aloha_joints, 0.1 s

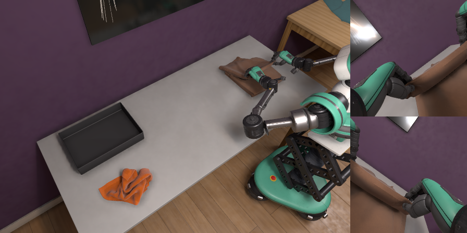R joints 70 59 -80 129 -7 -61 87, 556 -118 114, 61 11 -79, 78 8 62, 4, tips 16 32 124, 22 51 126, 3 51 127, -13 47 122, -27 88 110. L joints 70 55 -80 128 -6 -62 84, 558 92 115, 60 -12 -79, -78 12 -61, 0, tips 17 -36 124, 22 -52 126, 2 -49 126, -13 -48 122, -28 -49 109. Torso joints 199. Base. Camera -132 1179 1279, 48 -35 -80, -59 -81 0
[1.228, 0.961, -1.389, 2.227, -0.098, -1.079, 1.469, 0.00, 0.017, -0.036, 0.124, 0.022, -0.052, 0.126, 0.002, -0.049, 0.126, -0.013, -0.048, 0.122, -0.028, -0.049, 0.109, 1.222, 1.034, -1.392, 2.253, -0.115, -1.071, 1.521, 0.04, 0.016, 0.032, 0.124, 0.022, 0.051, 0.126, 0.003, 0.051, 0.127, -0.013, 0.047, 0.122, -0.027, 0.088, 0.110, 0.199, 0.000, 0.000, 0.000]

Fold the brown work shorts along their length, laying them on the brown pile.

[1.182, 0.975, -1.406, 2.259, -0.192, -1.097, 1.504, 0.00, 0.021, -0.079, 0.099, 0.017, -0.023, 0.111, 0.006, -0.036, 0.118, -0.013, -0.047, 0.122, -0.028, -0.050, 0.109, 1.188, 1.052, -1.424, 2.284, -0.221, -1.087, 1.573, 0.00, 0.021, 0.074, 0.102, 0.018, 0.024, 0.111, 0.006, 0.034, 0.117, -0.013, 0.046, 0.122, -0.027, 0.088, 0.110, 0.199, 0.000, 0.000, 0.000]
